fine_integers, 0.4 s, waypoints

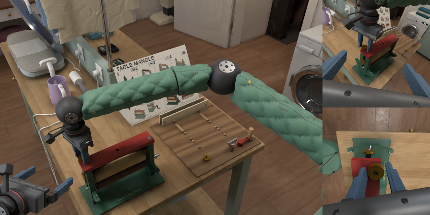R 778 336 227, 0 0 -100, 98 20 0, 36. L 630 471 364, 53 -76 -37, -82 -58 0, 110. Base. Camera 1 536 1032, 65 -45 -62, -58 -81 -1
77825,33562,22735,19901,24307,-6,3593,62967,47080,36449,19938,-10319,13468,11000,0,0,0

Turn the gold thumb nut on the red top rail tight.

77708,33579,22734,7202,30576,-31,3593,62939,47088,36456,19943,-10330,13468,11000,-1,0,3
